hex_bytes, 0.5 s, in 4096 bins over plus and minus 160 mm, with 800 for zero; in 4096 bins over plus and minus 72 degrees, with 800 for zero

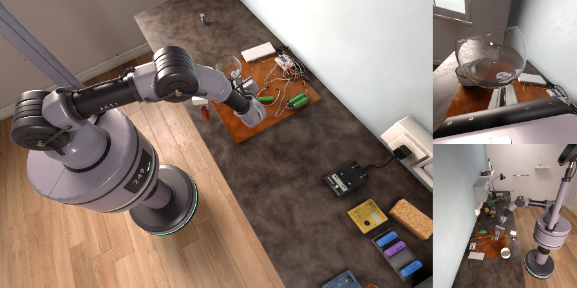R -4 737 653, -17 34 92, 86 -41 31, 7. Camera 1586, -11 90 42, 99 12 0

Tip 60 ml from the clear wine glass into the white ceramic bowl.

96F77CC298A88745E4FFF
